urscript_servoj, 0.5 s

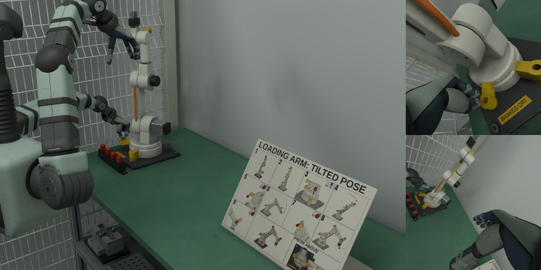R joints 169 -17 33 53 51 -72 -15, 469 14 1362, 0 0 -100, 100 0 0, 81, tips 13 -10 103, 18 89 104, 3 90 105, -11 90 102. L joints 99 15 -18 25 -33 -31 6, 723 334 926, -1 1 -100, -99 17 1, 0, tips 13 -35 104, 20 -42 105, 5 -41 105, -9 -35 51. Torso joints 721. Base. Camera -455 -1053 1657, 72 58 -37, 62 -78 -1
servoj([2.9543, -0.2931, 0.5808, 0.9309, 0.8911, -1.2505, -0.2653]) # right
rq_move(0) # right
set_thumb([0.013, -0.010, 0.103]) # right
set_index([0.018, 0.089, 0.104]) # right
set_middle([0.003, 0.090, 0.105]) # right
set_ring([-0.011, 0.090, 0.102]) # right
servoj([1.7220, 0.2598, -0.3182, 0.4432, -0.5843, -0.5424, 0.1059]) # left
rq_move(255) # left
set_thumb([0.013, -0.035, 0.104]) # left
set_index([0.020, -0.042, 0.105]) # left
set_middle([0.005, -0.041, 0.105]) # left
set_ring([-0.009, -0.035, 0.051]) # left
set_torso([0.721])
set_base([0.000, 0.000, 0.0000])

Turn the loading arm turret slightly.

servoj([2.9629, -0.2888, 0.5871, 0.9398, 0.8953, -1.2480, -0.2664]) # right
servoj([1.9762, 0.0084, -0.5536, 1.0698, -0.5858, -0.1837, 0.1995]) # left
set_thumb([0.017, -0.066, 0.087]) # left
set_index([0.013, -0.023, 0.096]) # left
set_middle([0.004, -0.027, 0.095]) # left
set_ring([-0.009, -0.035, 0.050]) # left
set_base([0.000, 0.000, 0.0001])
